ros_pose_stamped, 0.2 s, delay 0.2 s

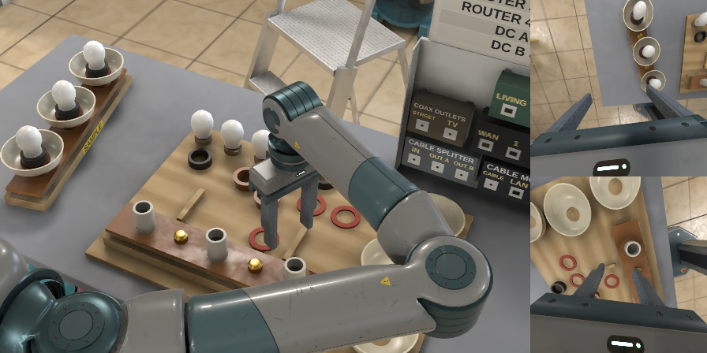R 499 -311 987, -1 0 -100, -88 47 1, 66. L 564 409 1206, 0 0 -100, 0 -100 0, 128. Base. Camera -264 -632 1917, 65 31 -70, 43 -90 -1
right_pose: {position: {x: 0.4989, y: -0.3108, z: 0.9869}, orientation: {x: 0.514, y: -0.858, z: -0.002, w: 0.002}}
right_gripper: {position: 0.0659}
left_pose: {position: {x: 0.5638, y: 0.4090, z: 1.2057}, orientation: {x: -1.000, y: 0.000, z: 0.000, w: 0.000}}
left_gripper: {position: 0.1280}
base: {forward: 0.0000, left: 0.0000, turn_left: 0.000}

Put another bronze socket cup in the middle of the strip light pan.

right_pose: {position: {x: 0.6035, y: -0.2329, z: 0.9550}, orientation: {x: 0.361, y: -0.933, z: 0.001, w: 0.000}}
left_pose: {position: {x: 0.5642, y: 0.4099, z: 1.2049}, orientation: {x: -1.000, y: 0.000, z: 0.001, w: 0.000}}
base: {forward: 0.0002, left: 0.0000, turn_left: 0.000}
